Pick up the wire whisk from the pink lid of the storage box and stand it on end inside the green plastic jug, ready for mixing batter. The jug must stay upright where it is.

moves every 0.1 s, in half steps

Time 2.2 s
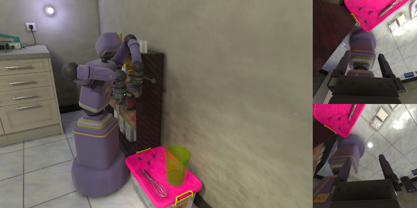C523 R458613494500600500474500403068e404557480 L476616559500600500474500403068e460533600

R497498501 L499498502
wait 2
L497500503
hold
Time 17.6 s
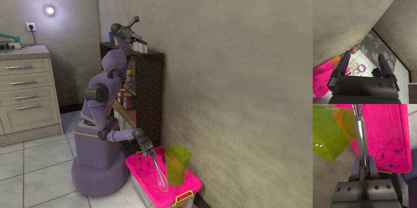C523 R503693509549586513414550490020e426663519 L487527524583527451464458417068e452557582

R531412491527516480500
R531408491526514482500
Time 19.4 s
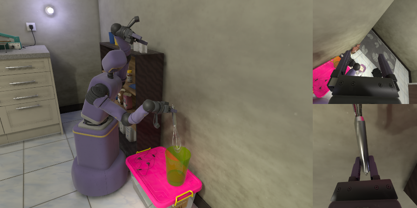C523 R531622515579537549440530574020e462639521 L487527524583527451464458417068e451557582

R502502511512502502500
R500500506
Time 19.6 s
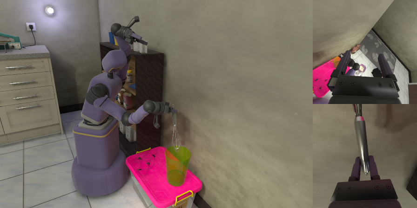C523 R532623516579536550440526576020e462640522 L487527524583527451464458417068e451557582

R499498504
hold
hold
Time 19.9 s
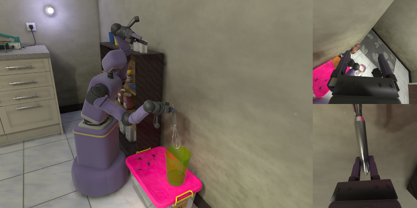C523 R532622516579536550440526576020e462640522 L487527524583527451464458417068e451557582

R498514495505504498500
R495532485510508497500
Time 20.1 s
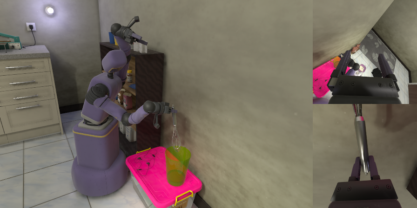C523 R532624515580534550441525577020e461641522 L487527524583527451464458417068e451557582

R493546480512512496500
R492558476515516495500
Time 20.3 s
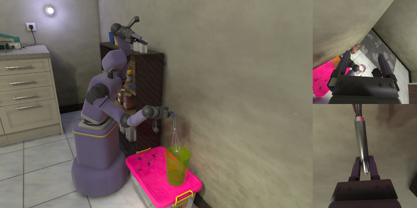C523 R531629513582531548445522580020e459644523 L487527524583527451464458417068e451557582

R492572471517518496500
R490584470519520497500
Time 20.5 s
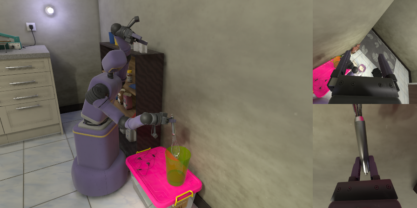C523 R531637509586526544450518585020e455648525 L487527524583527451464458417068e451557582

R488590470519520497500
R488592472517518496500
